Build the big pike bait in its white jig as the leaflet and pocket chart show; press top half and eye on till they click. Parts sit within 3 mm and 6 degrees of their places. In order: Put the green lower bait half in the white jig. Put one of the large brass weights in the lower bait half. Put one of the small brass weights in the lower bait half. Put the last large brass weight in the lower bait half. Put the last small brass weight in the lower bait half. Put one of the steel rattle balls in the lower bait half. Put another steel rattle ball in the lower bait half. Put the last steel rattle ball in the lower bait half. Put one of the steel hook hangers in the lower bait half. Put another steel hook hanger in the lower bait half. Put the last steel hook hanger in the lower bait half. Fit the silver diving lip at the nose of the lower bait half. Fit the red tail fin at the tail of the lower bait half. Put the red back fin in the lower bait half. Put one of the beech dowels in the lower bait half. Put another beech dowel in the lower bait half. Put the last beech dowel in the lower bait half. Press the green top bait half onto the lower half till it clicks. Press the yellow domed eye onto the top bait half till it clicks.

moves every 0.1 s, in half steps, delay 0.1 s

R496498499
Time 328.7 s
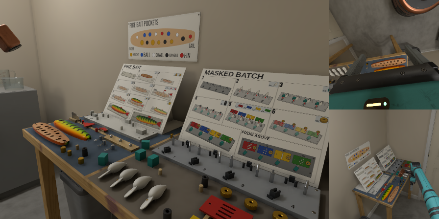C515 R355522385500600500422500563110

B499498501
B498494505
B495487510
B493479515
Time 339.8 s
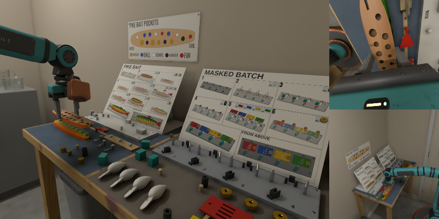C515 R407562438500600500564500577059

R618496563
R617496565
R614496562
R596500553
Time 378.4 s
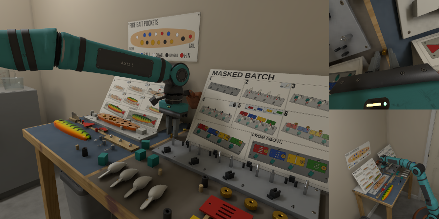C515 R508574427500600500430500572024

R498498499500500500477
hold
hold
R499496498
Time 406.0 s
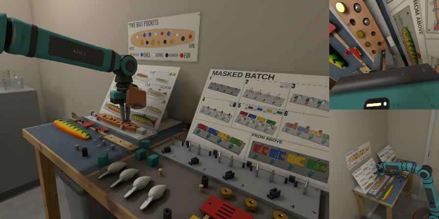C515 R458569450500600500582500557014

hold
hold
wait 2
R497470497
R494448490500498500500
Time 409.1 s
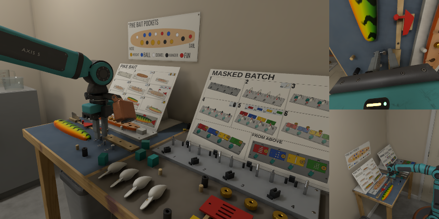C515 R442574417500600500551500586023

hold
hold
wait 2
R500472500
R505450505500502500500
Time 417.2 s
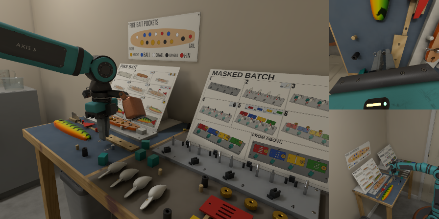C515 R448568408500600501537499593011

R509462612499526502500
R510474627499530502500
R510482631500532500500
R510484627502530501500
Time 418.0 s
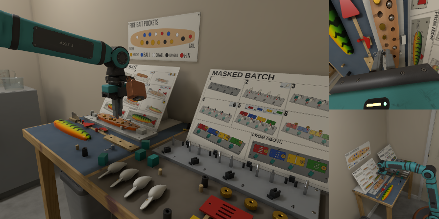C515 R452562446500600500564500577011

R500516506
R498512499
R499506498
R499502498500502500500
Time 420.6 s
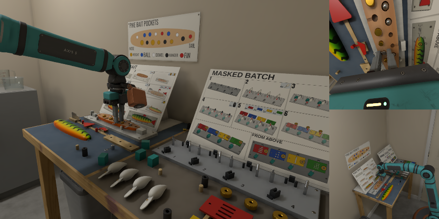C515 R452569447500600500564500577017

R499448489
R503446457
R511468420501500498507
R515490388
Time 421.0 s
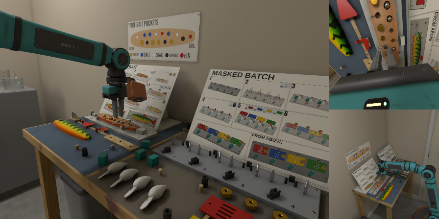C515 R452562444500600500564500577020

R517502376
R517510374
R517512374
R517512374
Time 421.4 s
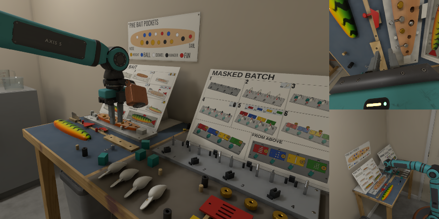C515 R455563423500600501564499577024

R516512378
R513518398
R510524424
R504524453
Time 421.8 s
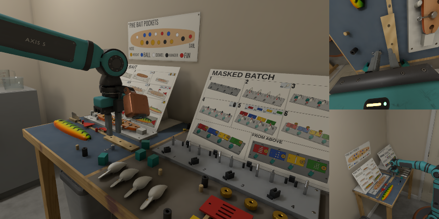C515 R458566403500600501564499577024

R503518474
R500510485
R500506492500500500500
hold
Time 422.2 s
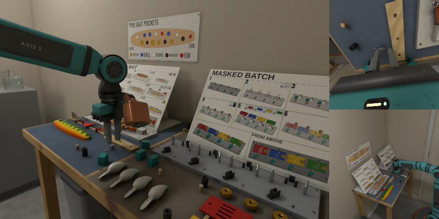C515 R459570398500600500564500577024

hold
hold
R496504501
R493514502
R493518502
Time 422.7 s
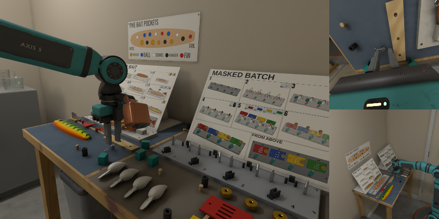C515 R459571398500600500564500577024

R494516500
R496510499
hold
hold
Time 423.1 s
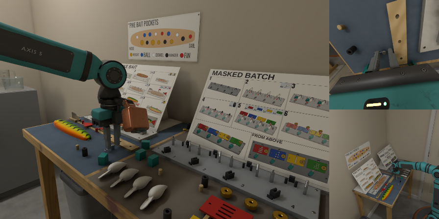C515 R458574398500600500564500577024

R501498498
R501498498500500500477
hold
hold
hold
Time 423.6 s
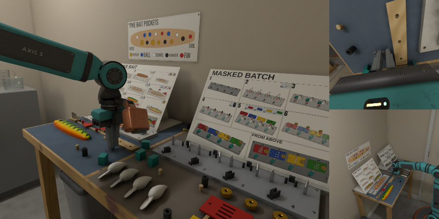C515 R458574398500600500564500577011

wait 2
R495470503
R493444512
R482434545
R469448579
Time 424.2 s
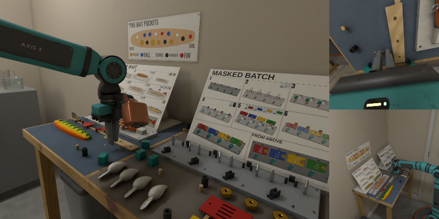C515 R457567401500600500564500577011

R458468609
R455480622
R452486626
R452488626
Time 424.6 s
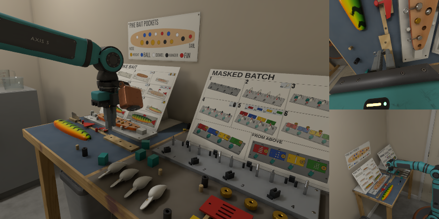C515 R450563422500600499564500577011

R452488626
R454488626
R454488624
R456490619
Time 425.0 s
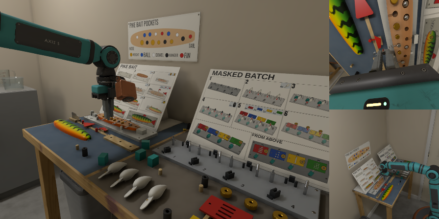C515 R443561441500600499564500577011

R461498597
R470508575
R482518543
R490520520
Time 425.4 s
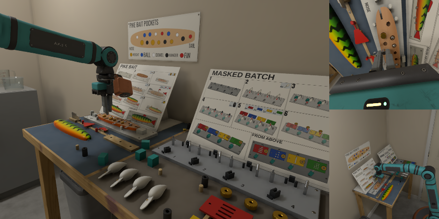C515 R437562458500600500564500577011

R497516505
R498512499
R498506499
hold
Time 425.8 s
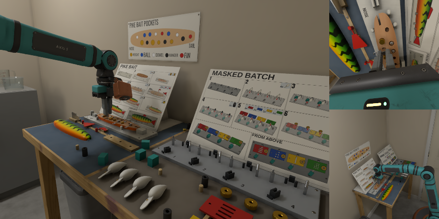C515 R436565460500600500564500577011

hold
R499498498
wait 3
R499498498
R498502499500498500500
R498506499
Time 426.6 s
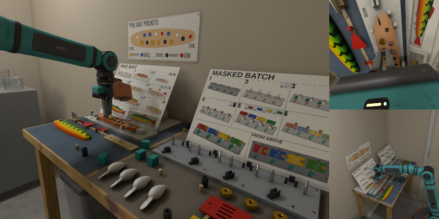C515 R436565460500600500564500577011

R498510499
R499510498
R499510498
R499506498
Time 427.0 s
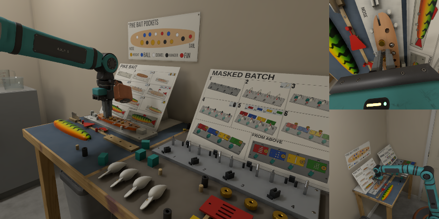C515 R436568460500600500564500577011

hold
hold
R499498498500500500510
R499498498500500500506
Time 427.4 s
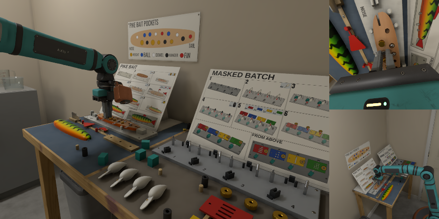C515 R436568460500600500564500577013

hold
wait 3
R496468499
R487444501
R450440507
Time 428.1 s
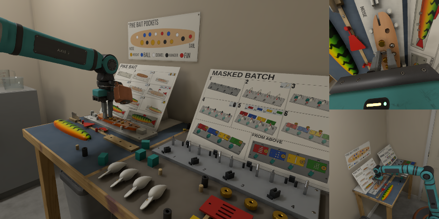C515 R436566460500600500564500577017

R411460515
R380480524
R370490527
R369496527
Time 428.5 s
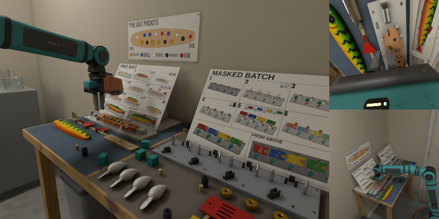C515 R424560463500600500564500577017

R370500527
R387504521
R409512517
R445518510
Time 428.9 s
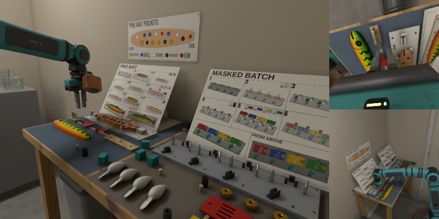C515 R400560468501600500564500577017

R472518505
R490514499
R496508499
R499502498
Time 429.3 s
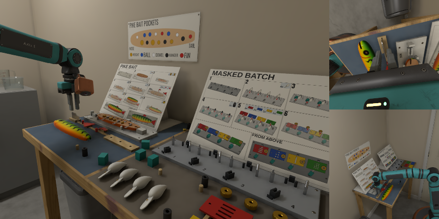C515 R395564469500600500564500577017

hold
R499498498
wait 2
R499508498
R499518498
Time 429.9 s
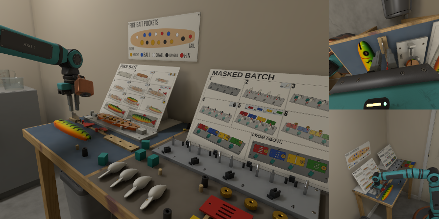C515 R395564469500600500564500577017

R499528498
R497528497
R497520497
hold
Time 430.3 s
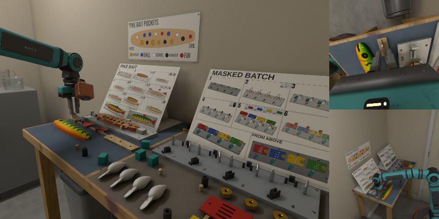C515 R395569469500600500564500577017

R499502498
hold
R500498500501502498484
hold
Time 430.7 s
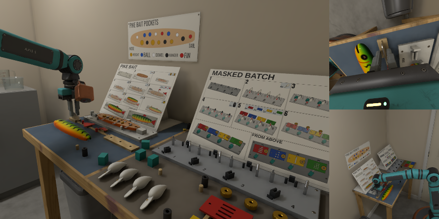C515 R395570469500600500564500577017

hold
hold
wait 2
R499470498
R504446499
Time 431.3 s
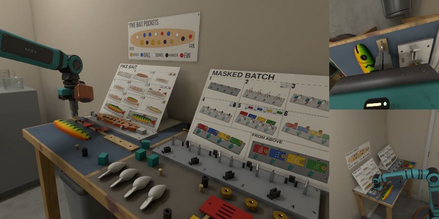C515 R395570469501600500564500577002

R532432513
R563440527
R590460543
R596476544
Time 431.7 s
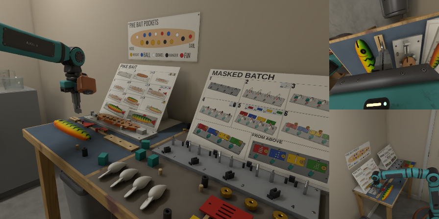C515 R400561471501600500564499577002

R579492536
R556506523
R528514512
R512516503
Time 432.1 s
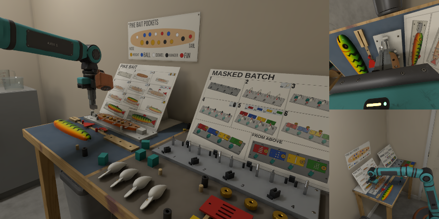C515 R415559479500600500564500577002

R502514499
R499510498
R499506498
R498502499
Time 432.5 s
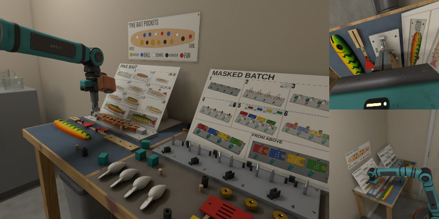C515 R416562479500600500564500577002

hold
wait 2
R499498498
R499502498
R499506498
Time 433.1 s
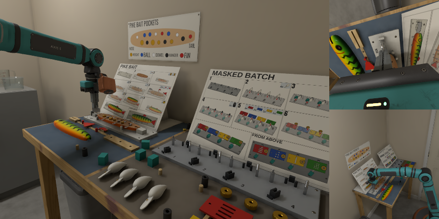C515 R416563479501600500564500577002

R499508498
R499510498
R499510498
R499510498
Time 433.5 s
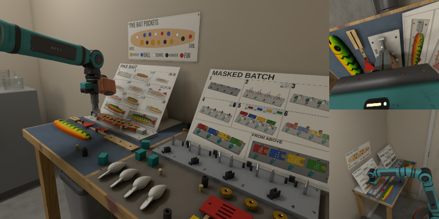C515 R416564479501600500564500577002

hold
hold
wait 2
R499500498
R499504498
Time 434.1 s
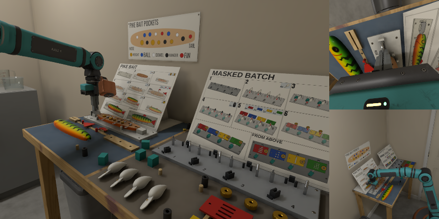C515 R416566479501600500564500577002

R499508498
R499508498
hold
hold
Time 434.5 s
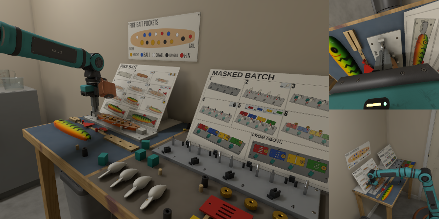C515 R416568479500600500564500577002

hold
R498498499500500500510
R498498499500500500508
hold
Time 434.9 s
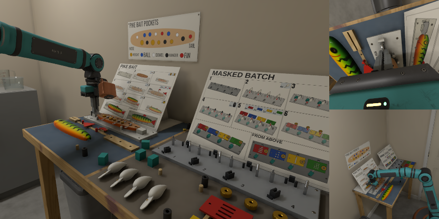C515 R416568479500600500564500577010

R499496498
hold
hold
hold
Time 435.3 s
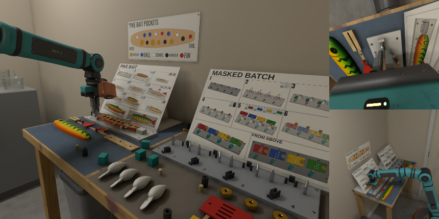C515 R416568479500600500564500577009

R499474498
R496454491
R489454464
R479476432500500500512
R470504409
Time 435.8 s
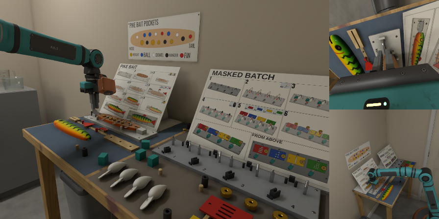C515 R415562476500600500564500577009

R470520405
R474528420
R482528443
R488522466
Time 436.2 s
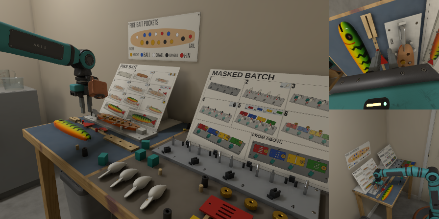C515 R410566461500600500564500577021

R493514480
R495508488
R496502493
R497500495
